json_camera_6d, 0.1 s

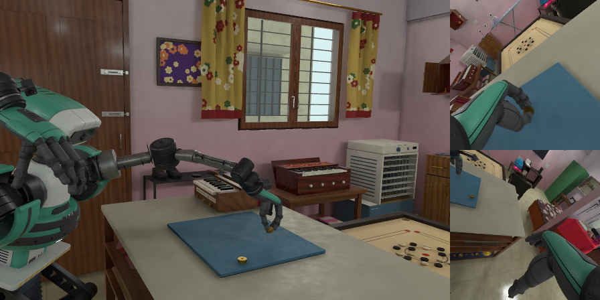R -310 59 630, -2 99 14, 99 3 -11, 96, tips 15 -12 123, 21 106 124, 4 106 125, -13 107 122, -28 104 102. L 149 250 1182, -1 99 13, -85 7 -53, 11, tips 15 -34 123, 23 -59 125, 6 -61 125, -10 -40 60, -21 -40 54. Base. Camera 466, 2 -99 -13
{"right": {"position": [-0.310, 0.059, 0.630], "rotation": [0.112, -0.133, 0.985, 0.993, 0.034, -0.109], "gripper": 0.096, "thumb": [0.015, -0.012, 0.123], "index": [0.021, 0.106, 0.124], "middle": [0.004, 0.106, 0.125], "ring": [-0.013, 0.107, 0.122], "little": [-0.028, 0.104, 0.102]}, "left": {"position": [0.149, 0.250, 1.182], "rotation": [0.534, 0.117, -0.838, -0.846, 0.065, -0.530], "gripper": 0.011, "thumb": [0.015, -0.034, 0.123], "index": [0.023, -0.059, 0.125], "middle": [0.006, -0.061, 0.125], "ring": [-0.010, -0.040, 0.060], "little": [-0.021, -0.040, 0.054]}, "base": [0.000, 0.000, 0.000]}

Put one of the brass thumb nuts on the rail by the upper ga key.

{"right": {"position": [-0.310, 0.059, 0.631], "rotation": [0.112, -0.132, 0.985, 0.993, 0.034, -0.109], "gripper": 0.096, "thumb": [0.015, -0.012, 0.123], "index": [0.021, 0.106, 0.124], "middle": [0.004, 0.106, 0.125], "ring": [-0.013, 0.107, 0.122], "little": [-0.028, 0.104, 0.102]}, "left": {"position": [0.137, 0.223, 1.237], "rotation": [0.666, 0.106, -0.739, -0.746, 0.084, -0.661], "gripper": 0.000, "thumb": [0.016, -0.040, 0.121], "index": [0.023, -0.057, 0.124], "middle": [0.006, -0.059, 0.124], "ring": [-0.010, -0.041, 0.057], "little": [-0.021, -0.041, 0.052]}, "base": [0.000, 0.000, 0.000]}
